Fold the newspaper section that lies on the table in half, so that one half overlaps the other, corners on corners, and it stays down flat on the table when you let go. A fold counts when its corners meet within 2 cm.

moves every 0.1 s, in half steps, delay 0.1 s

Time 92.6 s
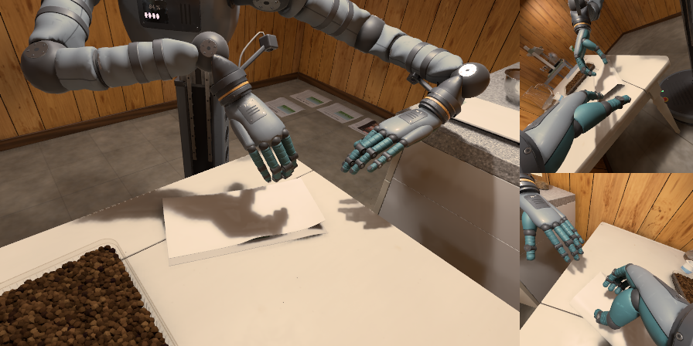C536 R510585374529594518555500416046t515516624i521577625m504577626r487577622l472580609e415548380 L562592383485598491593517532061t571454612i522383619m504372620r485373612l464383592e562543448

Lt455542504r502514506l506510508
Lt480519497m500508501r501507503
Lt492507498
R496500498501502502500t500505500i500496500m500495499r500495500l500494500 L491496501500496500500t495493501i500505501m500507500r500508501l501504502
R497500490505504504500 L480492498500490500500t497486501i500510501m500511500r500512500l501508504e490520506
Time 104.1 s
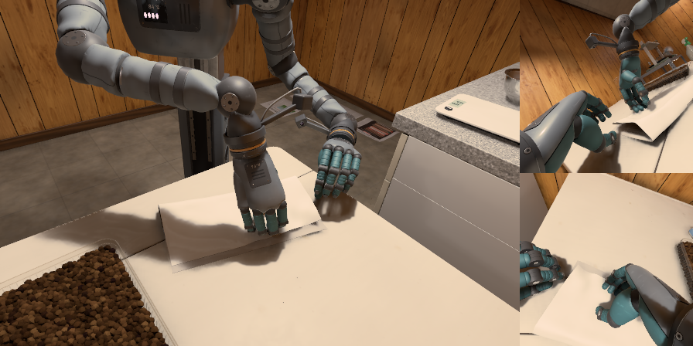C536 R508602358512592538531533411034t515522624i521571625m504571625r487573623l472574609e430544381 L533598372470561427512578561027t515474624i521432626m504433625r487432622l473430609e516569470

R495492503 L506484515
R497484502 L502490511
R495472503r499502500
R480448509r500495499
R462428515r501492499
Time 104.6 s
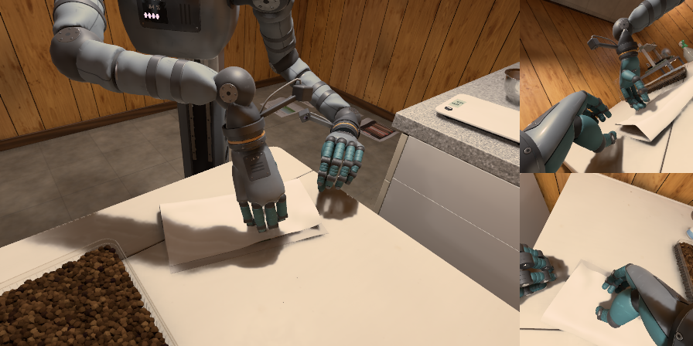C536 R507595359512591539531534411034t515522624i521572625m504571625r486579623l472574609e426541379 L534596374470561427513578561027t515474624i521432626m504433625r487432622l473430609e517567472

R444428519r501493499e441458474
R434438522
R438458520e438466485
R449474516e453470491
R471488510e474478495
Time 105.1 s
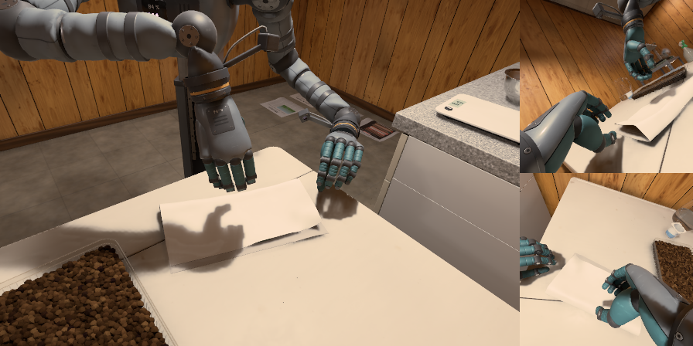C536 R491581364513591539531534411034t515522624i521572625m504571625r487572622l472574609e410532374 L534596374470561427513578561027t515474624i521432626m504433625r487432622l473430609e517567472

Re495492499
R499500503
hold
L498498501
Rt504493501i500504500m500504500r500504500l500503500
Rt504485501i500507501m500505501r501507501l502500500
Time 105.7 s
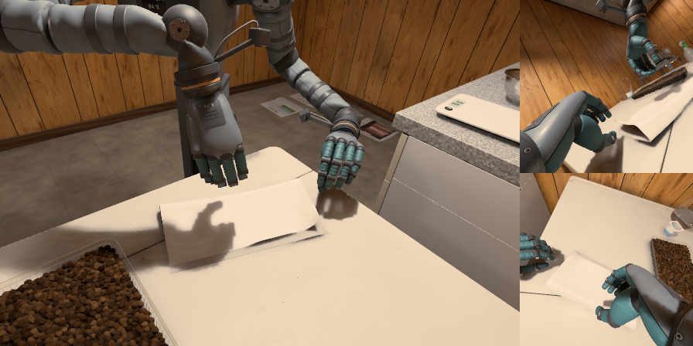C536 R491581364512591539531534411036t515521624i521572625m504572625r487573622l472575609e409531374 L534596374470561427513578561027t515474624i521432626m504433625r487432622l473430609e517567472

Rt504489502i499507501m500506502l501506499
Rt503486500i499507500m500507501r501507501l501506499
Rt504487499i500507500m500507501r501507500l501506499
Rt504486499i500507500m500507501r500507500l501506499
Rt504490499m500507501r500507500l501506499
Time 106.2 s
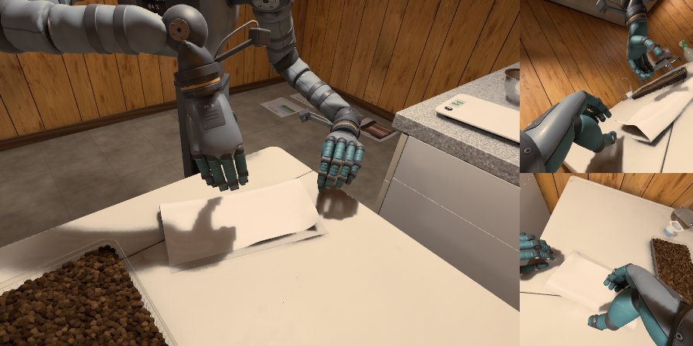C536 R490581364512591539531534411067t521501625i520583626m504582627r489583623l474581608e409531374 L534596374470561427513578561027t515474624i521432626m504433625r487432622l473430609e517567472

Rt504491498i500503500m500507500r500507500l500506499
Rt504490497i500502500m500507500r500507500l500504499
Rt504491497i500502500m500507500r500507499l500503499
Rt503493498m500507500r499507499l500502500
Rt502494498i500501500m500506499r499507499
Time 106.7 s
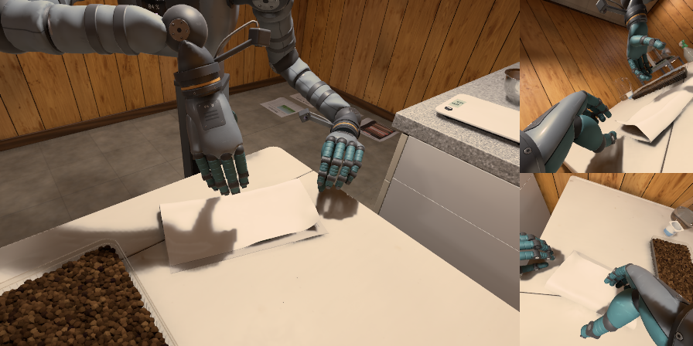C536 R491581364512591539531534411090t528485622i520588626m504593628r488594623l475589607e409531374 L534596374470561427513578561027t515474624i521432626m504433625r487432622l473430609e517567472

Rt502494498i500501500m500506499r499506499l500501500
Rt503494497m500506499r500504499l500502500 Lt500501500i500499500m500499500r501499500l500499500
R501502502497498499500t504495497m500506499r500503500 L500490507504504495500t500506500i500494500m500493500r501493500l500493500
R504506502495494499500t504496498m500505499l499502500 L502478515512506493500t500512500i500488500m500488500r500489500l500488500
R508510502491490496500t502498499i500501500m500505498r500502500l499503499 L505468525519510489500t500516500i500484500m500485500r500485500l500484500
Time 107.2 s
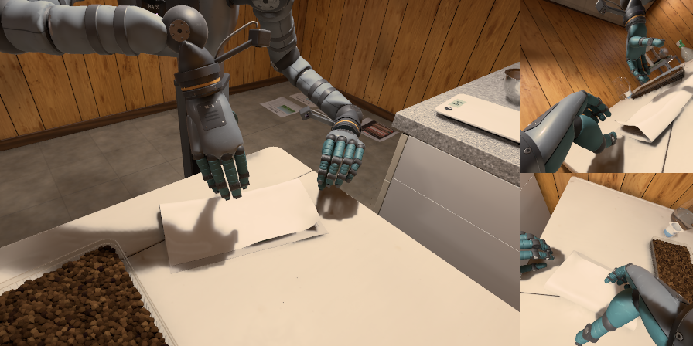C536 R491581364512592538533532411096t533476618i520589626m504603626r488603622l475592607e409531374 L534594375470565430517575564038t515480624i521426626m504426625r488425622l472423610e519564474

R513514502488488495500t502499499m500503499r500502500 L508462533524514486500t500518500i500483499m500483500r500483500l500486499
R514516501487488494500t504498498r500502500 L508466537528516484500t500518500i500483499m500482500r500483500l500488497
R514518501487488494500t502499499m500501500r500502500l500501500 L506476538528514484500t500516500i500483500m500482500r500483500l500488495e533454517
R513518502487486494500t502499499r500502500 L509484539528514484500t500515499i500487500m500484500r500487500l500487494e518474510
R513516502487486494500t502499499l500501500 L513488541530516484500t500510499r500492500l500490495e516482504
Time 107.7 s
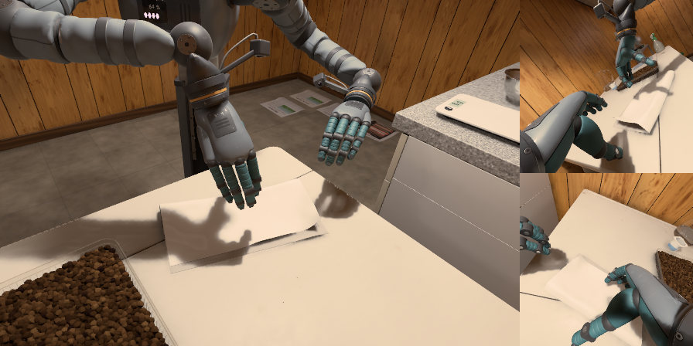C536 R495586363513595529543521412096t536475616i520590626m504606625r487605622l474595606e410533374 L537588384473583451534556576089t515504624i521400626m504401626r488401622l472403606e528552480

R512516500487488494500t502500500l500502500e504520507 L515492545530516484500t500506499i500496499r500494500e518486499
R514518501487488494500t502500500l500502499e503534510 L516496544528516484500e514492496
R514518501487486494500t502500500l499504499e504532511 L515498542528516484500e515496494
R514516501487486494500l499505498e504520507 L515498542529514483500l500501501e516500491
R513516502488488495500t503500499l499502499e505514504 L515498545529514483500e514504489
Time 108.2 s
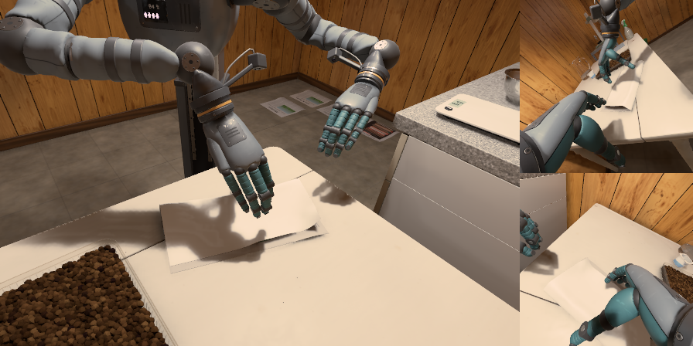C536 R499591363515597520555508417096t539474616i520590626m504606625r487607622l473599605e410539376 L542587397482596479552527581096t515513623i521396625m504394625r487393622l472396602e532549481

R513518502488488495500t504500499l499503498e505522509 L515500545530516484500l499500500e515506486
R514518501487486494500t504500499e504532514 L516500544530516484500l500499500e516508484
R513518499487486494500t502500500l500502499e503530512 L516502544528516484500e514510485
R510514501488490495500t502500499l500502499e502524511 L513502539524514486500e510512485
R508510502491492496500t503500499l499502499e502520511 L509502532519510489500e508514486
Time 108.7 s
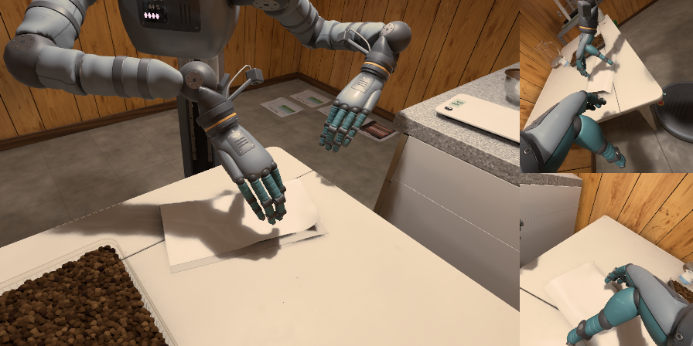C536 R504596362518598509566495425096t544475615i520590626m504606625r487607622l473600605e411547379 L547587411497599510566494575096t515513623i521395625m504394625r487393622l472396602e536551477

R504506502t504499498l499503498 L507502519512506493500e506510490
R501502502499498498500t502500500l499503498 L501500509e503504494
Rt502500499
Rl500502499
Rt503500499 L498500501
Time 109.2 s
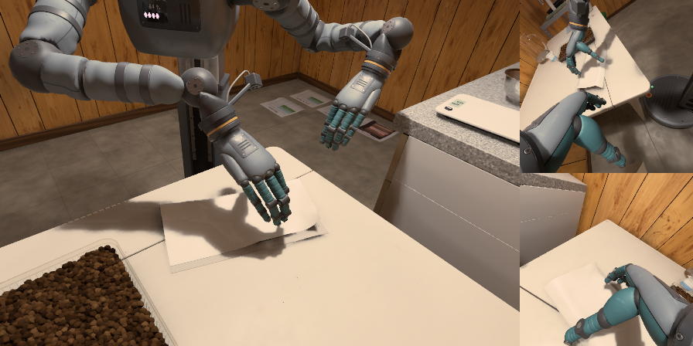C536 R505597362519598508568493427096t548474614i520590626m504606625r487607622l473600604e411548380 L549587413501599516568488573096t515512623i521395625m504394625r487393622l472395602e536552476

R506508506t502500500l499502499
R514522512501500502500t502500500l499503498
R514530512t502500499e523524515
R507532508t505499497e512534521
R499528503l499502499e506530518
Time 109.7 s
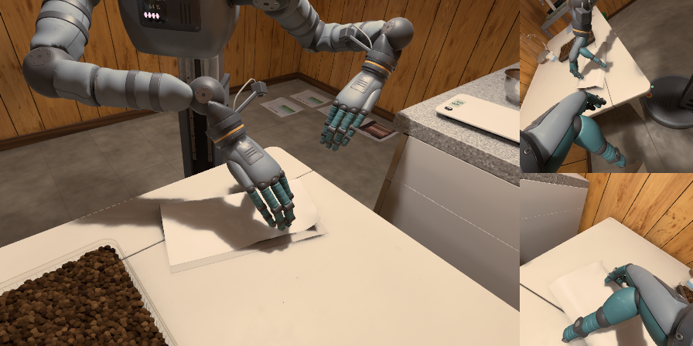C536 R507603364518598509568494427096t553475612i520590626m504606625r487607622l473601604e414553383 L549588413501599515568488573096t515512623i521395625m504394625r487393622l472395602e536552476

R498522501500500500500t502500499e504518511
R501512509500496500500t502500499
R506508522500490500500l500502499
R511506538501484502500e508506505
R515506549503478501500t502500500e512514512
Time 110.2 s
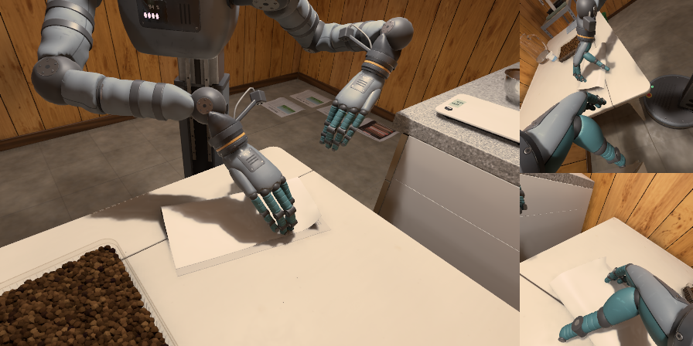C536 R509606367518598509573493432096t557475610i520590626m504609624r487607622l472604602e415556384 L548588413501599515568488573096t515512623i521395625m504394625r487393622l472395602e536552476

R516506555503474501500e513512511 L499500503
R517504560502472503500e515504505 L499504503
R516504558502472503500t504499498e516506504 L498506501
R517506557502474503500t506499497e518512510 L498504501
R517506557501474502500t506499497e520510511 L498504501
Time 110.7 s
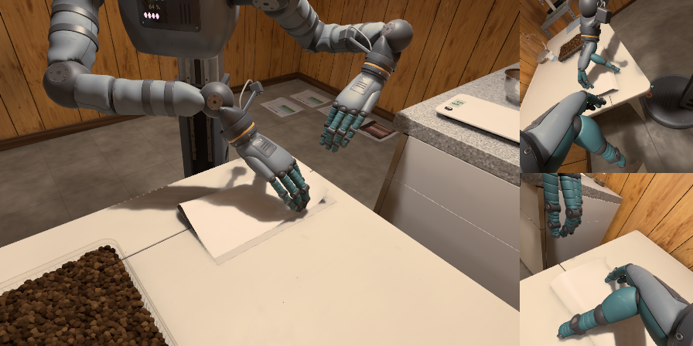C536 R514606381515598513587493451096t562479611i520590626m504609624r487607622l472605602e418559387 L549589413501599515568488573096t515512623i521395625m504394625r487393622l472395602e536553476

R516504558502472503500t506498496e522502506 L499504503
R516504558504472502500t507498495e523502507 L499504503
R517506557504474502500t506498495e524510514 L498504501
R513506550502476503500t505498496e523510512 L497504502
R509504539502480503500t502498498 L497504502
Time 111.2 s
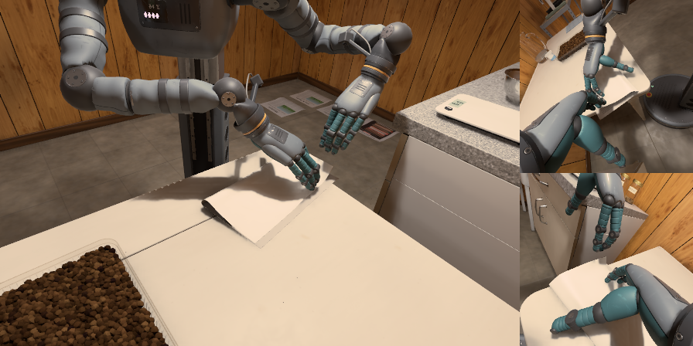C536 R519606394512598516595493471096t571478605i520590626m504609624r487607622l472605602e422560389 L549590413501599515568488573096t515512623i521395625m504394625r487393622l472395602e535553476

R504506526502488503500 L498502501
Rt504499497
Rt505499496
Rt506499495
Rt506499495
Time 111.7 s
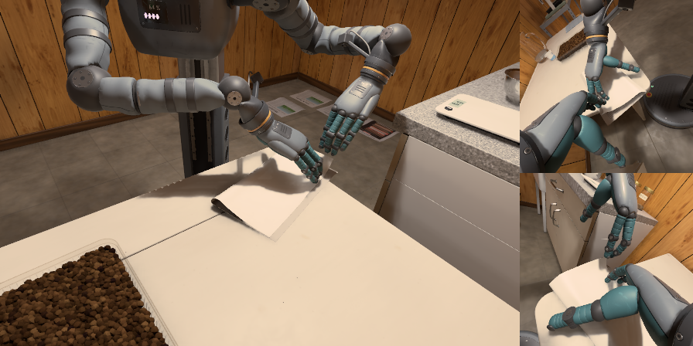C536 R520606398511598517597493478096t578479602i520590626m504609624r487607622l472605602e424561390 L548590413501599515568488573096t515512623i521395625m504394625r487393622l472395602e535554476

Rt505500496
Rt504500497
Rt504500496
Rt504500496
Rt504500497 L499502503
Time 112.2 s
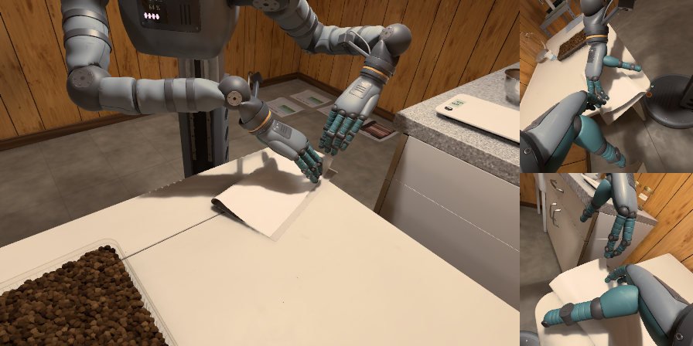C536 R520606398511598517597493478096t585480596i520590626m504609624r487607622l472605602e424561390 L549590413501599515568488573096t515512623i521395625m504394625r487393622l472395602e535554476

Rt501500499 L500514504
Rt501499499 L500526504
Rt502497496 L501534502
Rt502499497 L499538503
Rt503499497 L498536501
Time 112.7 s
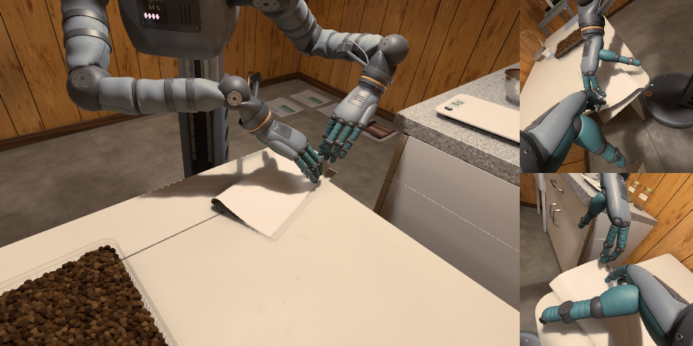C536 R520606398511598517597493478096t589481593i520590626m504609624r487607622l472605602e424561390 L549598414501599516568488573096t515512623i521395625m504394625r487393622l472395602e533555475

L498532501
L498526501
Rt504499495 L499522503
L498518501
Rt504501496 L498516501
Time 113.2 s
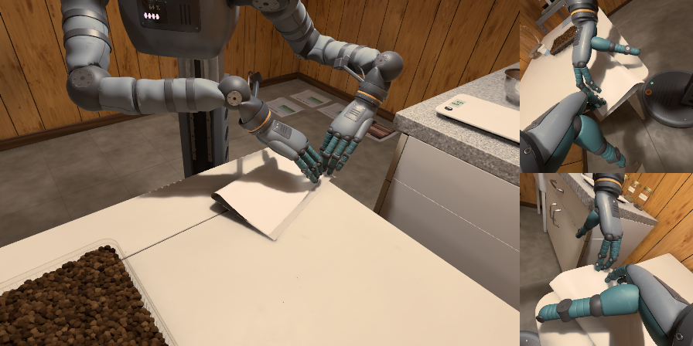C536 R520606398511598517597493478096t593483589i521591626m504609625r487607622l472605602e424561390 L549605413500599515568489573096t515512623i521395625m504393625r487393622l472395602e531558475

R497506502t503501497 L499512503
Rt503501497 L499510503
Rt503501497 Li500498499
Rt503501497i499499501
Rt503501496
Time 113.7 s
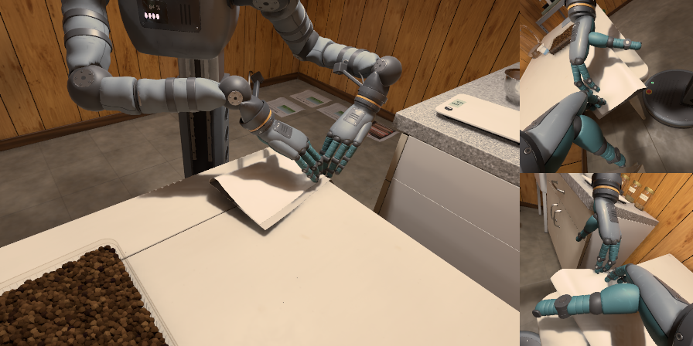C536 R520606399511598518597493478096t598485585i521591626m504608625r488607622l472605602e425561390 L549607414500599515568489573096t515512623i521396625m504394625r487393622l472395602e531558475

Rt504501495i500500501 Li500497499
Ri500502500 Li500496499
Ri500503500
Rt502501497i499504499 Li500496499
Rt503501497
